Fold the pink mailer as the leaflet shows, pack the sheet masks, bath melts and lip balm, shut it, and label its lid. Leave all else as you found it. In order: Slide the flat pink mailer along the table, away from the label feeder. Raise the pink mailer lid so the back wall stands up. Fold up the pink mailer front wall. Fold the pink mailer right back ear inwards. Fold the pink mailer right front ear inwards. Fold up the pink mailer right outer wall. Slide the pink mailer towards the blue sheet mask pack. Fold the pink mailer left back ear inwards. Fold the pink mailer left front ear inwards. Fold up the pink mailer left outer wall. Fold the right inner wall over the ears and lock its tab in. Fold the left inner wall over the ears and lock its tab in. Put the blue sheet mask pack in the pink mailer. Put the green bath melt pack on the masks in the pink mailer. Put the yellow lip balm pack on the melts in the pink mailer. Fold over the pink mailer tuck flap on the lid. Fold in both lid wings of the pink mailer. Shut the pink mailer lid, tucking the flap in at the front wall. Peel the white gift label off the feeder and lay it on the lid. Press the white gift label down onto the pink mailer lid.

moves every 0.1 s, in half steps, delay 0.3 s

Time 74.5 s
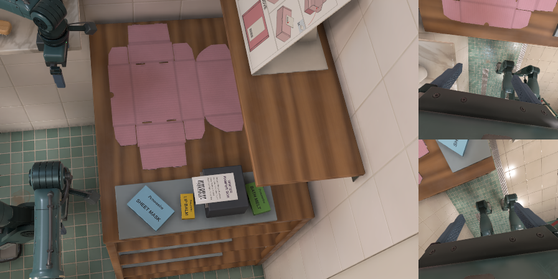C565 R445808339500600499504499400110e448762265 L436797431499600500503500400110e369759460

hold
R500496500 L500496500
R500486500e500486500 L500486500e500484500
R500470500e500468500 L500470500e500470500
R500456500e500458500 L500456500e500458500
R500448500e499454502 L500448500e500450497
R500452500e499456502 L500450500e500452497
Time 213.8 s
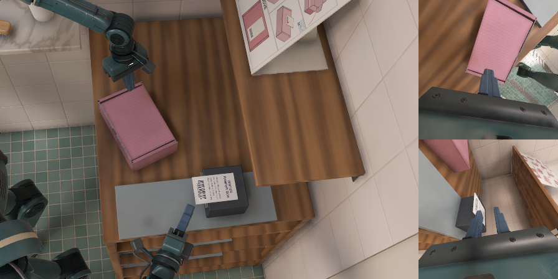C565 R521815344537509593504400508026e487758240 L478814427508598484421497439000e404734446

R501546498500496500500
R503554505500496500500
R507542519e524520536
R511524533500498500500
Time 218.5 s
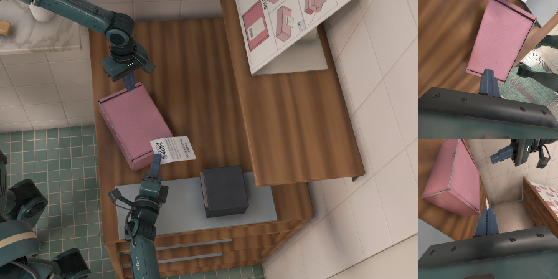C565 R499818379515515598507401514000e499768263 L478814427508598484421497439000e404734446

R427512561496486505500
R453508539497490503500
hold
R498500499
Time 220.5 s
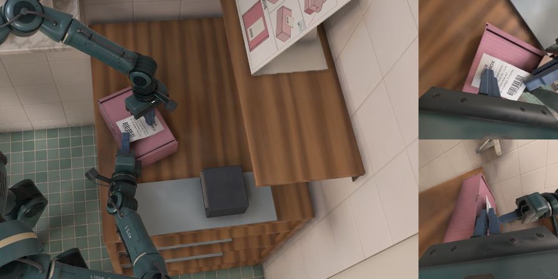C565 R476827397496520598510403521009e502776284 L493831410509598485423497436000e421747432

hold
R501500498
R503496481
R503492460
R502490449
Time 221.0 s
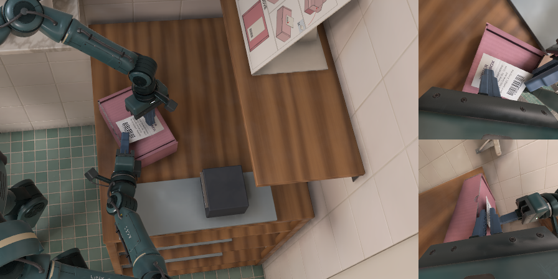C565 R476827397496520598510403521009e502776284 L493832410509598485423497436000e421747432

R502490449
R502494470
R501498490
hold
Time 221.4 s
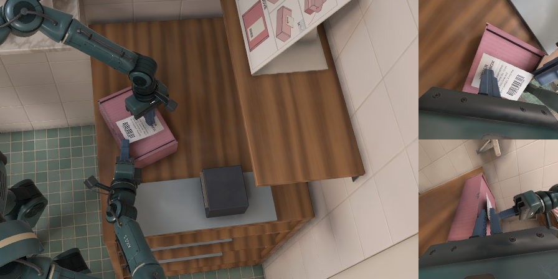C565 R477826390496520598510403521009e501774277 L493832410509598485423497436000e421747432

hold
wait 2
R502502501
R503502503
hold
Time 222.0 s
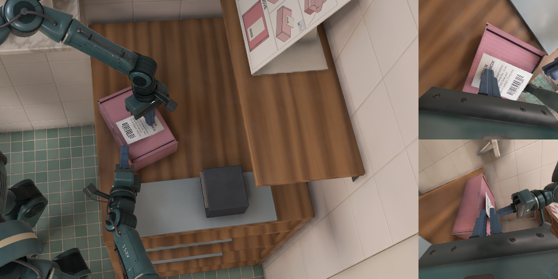C565 R477825386496520598510403521009e501773273 L493832410509598485423497436000e421747432

hold
hold
R509476471500500500531 L500496500
R518452442 L496484499
R521438429e484446418 L472478484
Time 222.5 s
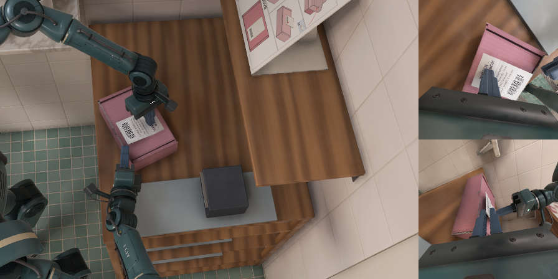C565 R477825386496520598510403521009e501773273 L493832410509598485423497436000e421747432

R516442435 L451482471
R510464461 L461504477e487476512
R503488487 L484522491
L498524499
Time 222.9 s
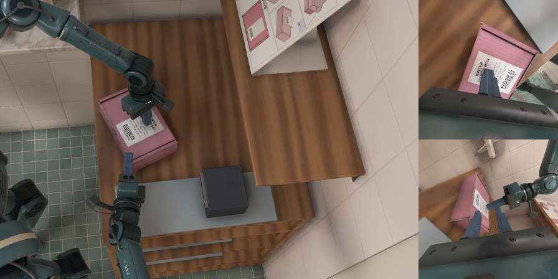C565 R481815375496520598510403521036e499766261 L489829408509598485423497436000e419744434

L500518500
L500502500
L498494499
L490484494
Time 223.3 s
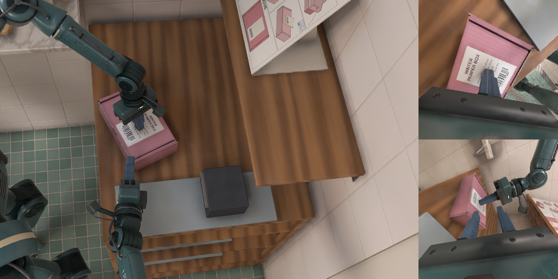C565 R481812372496520598511403521040e497762254 L486832406509598485423497436000e418742436

L478478489
L466488481
L461506477
L473520482
